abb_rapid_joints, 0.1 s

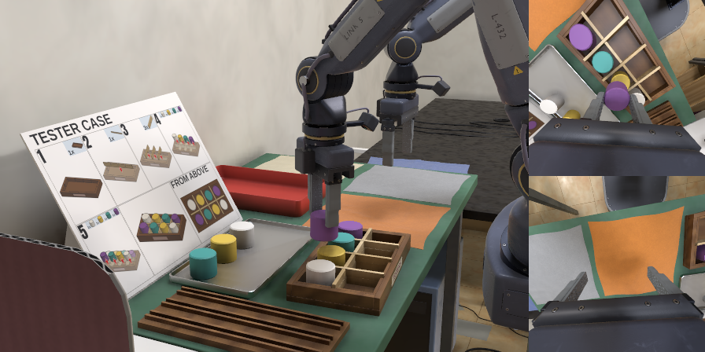R joints -10 24 1 111 -26 52 28, 412 -170 129, 0 0 -100, 0 100 0, 110. L joints -18 24 -16 113 -18 47 70, 411 200 113, 0 0 -100, -80 60 0, 45. Torso joints 494. Base. Camera -7 1102 472, 48 -83 -28, -87 -50 -2
T_ROB_R: MoveAbsJ [-10.0,23.6,0.9,111.2,-25.7,52.1,28.0], vmax, fine, tool0;
T_ROB_R: g_MoveTo 110.0;
T_ROB_L: MoveAbsJ [-18.4,24.1,-16.1,112.8,-18.5,46.7,70.1], vmax, fine, tool0;
T_ROB_L: g_MoveTo 45.0;
Set_torso [494.4];
Set_base [0.0,0.0,0.0];

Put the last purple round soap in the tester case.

T_ROB_L: MoveAbsJ [-17.8,19.2,-17.6,118.7,-20.3,45.4,69.3], vmax, fine, tool0;
T_ROB_L: g_MoveTo 39.0;
Set_base [0.2,-0.1,0.0];
